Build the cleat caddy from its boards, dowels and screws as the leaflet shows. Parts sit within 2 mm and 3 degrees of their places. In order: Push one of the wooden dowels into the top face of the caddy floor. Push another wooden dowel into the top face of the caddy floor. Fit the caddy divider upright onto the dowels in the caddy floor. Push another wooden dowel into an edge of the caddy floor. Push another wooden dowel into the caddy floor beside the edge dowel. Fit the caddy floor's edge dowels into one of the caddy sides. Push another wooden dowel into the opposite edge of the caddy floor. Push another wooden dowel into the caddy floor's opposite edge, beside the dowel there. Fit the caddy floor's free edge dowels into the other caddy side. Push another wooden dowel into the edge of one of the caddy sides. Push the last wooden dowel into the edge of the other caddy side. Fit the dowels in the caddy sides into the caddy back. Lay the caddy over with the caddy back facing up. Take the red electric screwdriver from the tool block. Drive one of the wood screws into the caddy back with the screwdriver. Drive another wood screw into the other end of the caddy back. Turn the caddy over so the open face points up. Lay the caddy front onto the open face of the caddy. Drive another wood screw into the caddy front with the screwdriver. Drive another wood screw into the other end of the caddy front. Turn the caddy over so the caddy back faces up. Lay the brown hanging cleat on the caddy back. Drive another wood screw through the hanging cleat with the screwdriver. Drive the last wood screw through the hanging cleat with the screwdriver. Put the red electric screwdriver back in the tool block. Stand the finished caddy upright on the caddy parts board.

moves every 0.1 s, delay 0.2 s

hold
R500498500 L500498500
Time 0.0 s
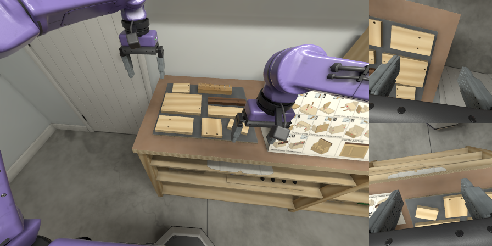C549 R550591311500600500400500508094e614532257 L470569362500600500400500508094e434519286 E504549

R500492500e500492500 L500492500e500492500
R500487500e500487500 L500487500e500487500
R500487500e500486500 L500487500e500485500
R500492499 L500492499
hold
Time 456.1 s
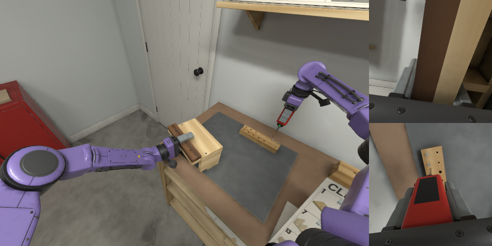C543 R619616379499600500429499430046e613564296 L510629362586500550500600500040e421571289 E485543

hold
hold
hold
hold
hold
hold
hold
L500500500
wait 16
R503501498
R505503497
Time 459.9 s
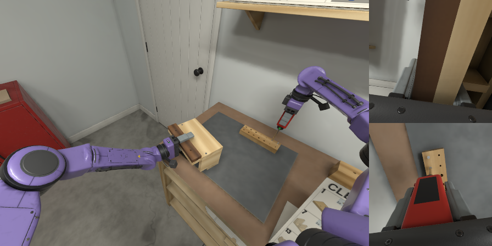C543 R620620379500600500429500429046e614565295 L510629362586500550500600500040e422571289 E485543

R500480500e499499499
R500473500e498497501
R500470500e497495501
R500473500e496493501
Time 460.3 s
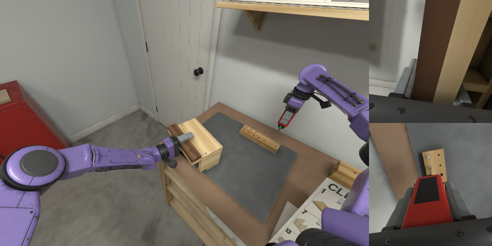C543 R620615379499600500429499429046e614565295 L510629362586500550500600500040e422572289 E485543

R500480500e497494501
Re498496500
hold
hold
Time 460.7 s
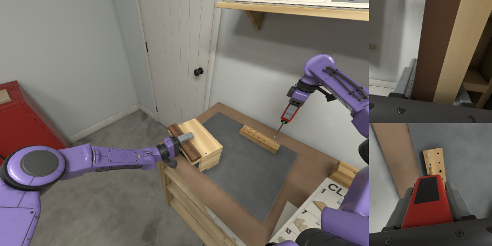C543 R621609379499600500429499429046e613563296 L510629362586500550500600500040e422572289 E485543

hold
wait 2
R492488497501498500500
R482476494502494501500
R465465489504482503500
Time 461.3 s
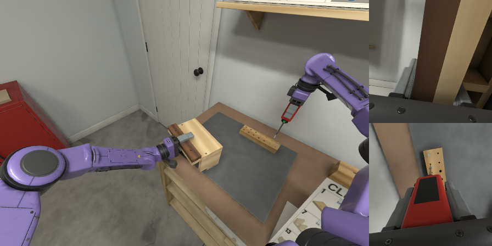C543 R621608379499600500429499429046e613563296 L510629362586500550500600500040e422571289 E485543

R449460484506469504500
R436460480508458505500
R429462477508453504500
R425465475507452504500
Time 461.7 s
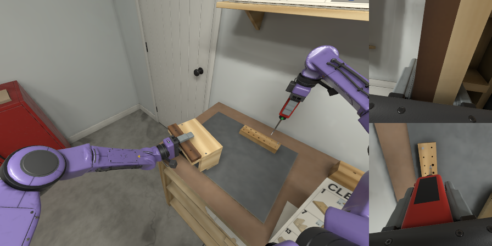C543 R610599376497600504445502416046e617562290 L510629362587500550500600500040e422571289 E485543

R423468474506454502500
R422471473505456501500
R421473473504458500500e491489508
R421476472502460499500
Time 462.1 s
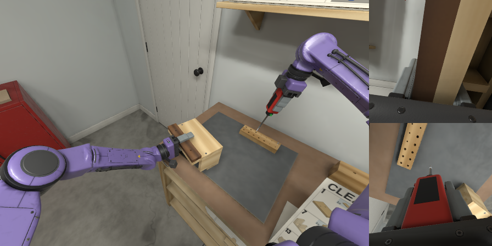C543 R586588368490599509493508401046e618560288 L510629362587500550500600500040e422572289 E485543

R421478472502462498500
R421480471501464497500
R421482471501466496500
R421484471500467495500e466474523
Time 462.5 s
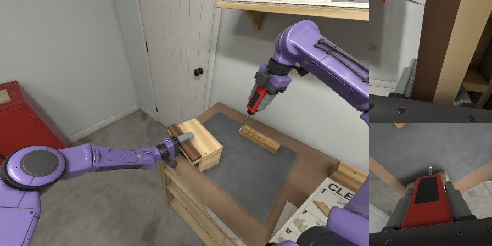C543 R562580360488599507536511407046e613554292 L510629362586500550500600500040e422571289 E485543

R420487471499468495500e461475524
R420491471498470494500e455476525
R422495471498472494500
R428500473498475494500
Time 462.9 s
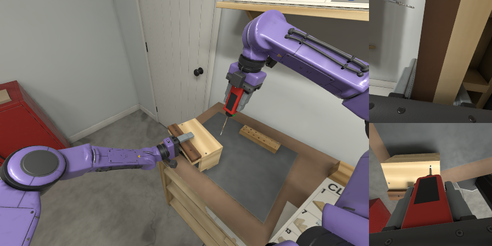C543 R537576351492600504567508426046e601546300 L510629362586500550500600500040e422572289 E485543

R436505476498480495500
R451511481499486496500
R466515487
R481513493
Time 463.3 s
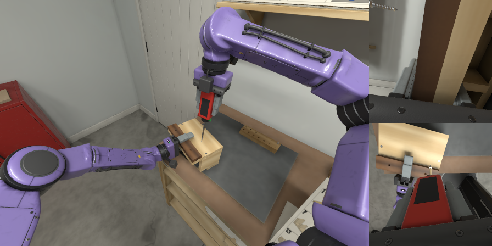C543 R515576343499600500584501446046e587540306 L511629362586500550500600500040e422571289 E485543

hold
hold
hold
hold
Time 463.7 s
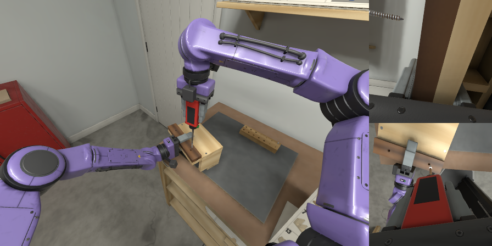C543 R508580341500600500586500449046e584540307 L510629362586500550500600500040e422571289 E485543

hold
R499502501
R498505502
R498508501e500507505
R499508501
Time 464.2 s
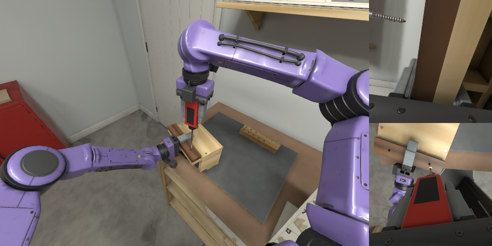C543 R508581341500600500586500449046e583541308 L510629362586500550500600500040e422571289 E485543

R500507500
R500507500
R500507499
R500507500
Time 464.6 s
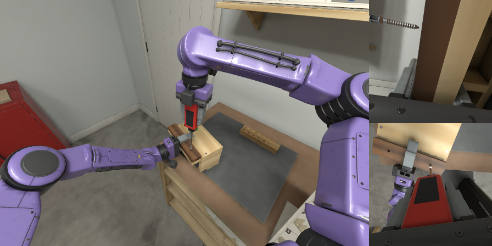C543 R508584342500600500586500449046e584543309 L510629362586500550500600500040e422572289 E485543

R500505500
hold
hold
hold
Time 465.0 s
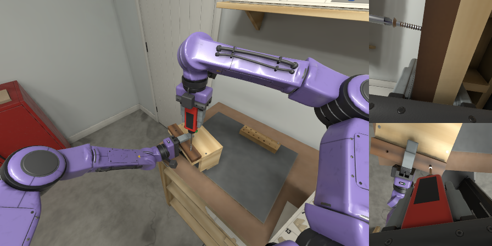C543 R508586342500600500586500449046e584544309 L510629362586500550500600500040e422572289 E485543

hold
hold
hold
R499501500
R499504500
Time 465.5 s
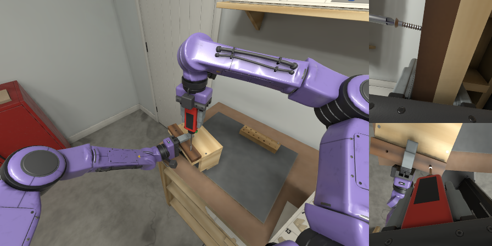C543 R508586342500600500586500449046e584544309 L510629362586500550500600500040e422572289 E485543

R499506500
R499507500
R500506500
R500505500
